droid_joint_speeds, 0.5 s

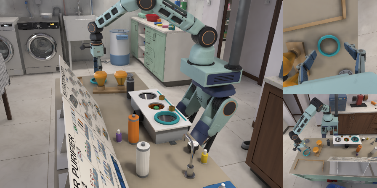R joints 6 55 -35 78 34 57 -50, 562 -272 868, 0 -1 -100, 4 -100 1, 110. Torso joints 353. Base. Camera 753 1117 1361, -29 -86 -41, -95 31 2

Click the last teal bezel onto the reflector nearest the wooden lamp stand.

[0.01, 0.07, 0.04, 0.01, 0.02, -0.08, 0.00, 0.20, 0.000, 0.000, 0.000, 0.000]
